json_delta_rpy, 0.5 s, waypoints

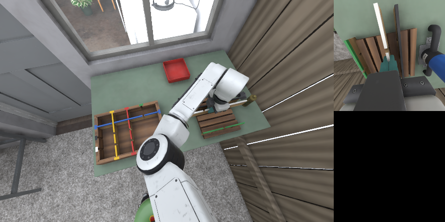R 811 133 75, 0 0 -100, 76 65 0, 5. Base. Head 27 67. Camera 494 221 644, 34 17 -92, 45 -89 0

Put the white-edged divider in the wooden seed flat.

{"arm": {"position": {"x": -30.2, "y": 27.8, "z": 45.4}, "rotation": {"roll": 0.0, "pitch": 0.2, "yaw": -21.3}, "grip": 0.00}, "base": {"forward": -0.2, "left": 0.4, "turn_left": 0.0}, "head": {"pan": -0.2, "tilt": 0.0}}
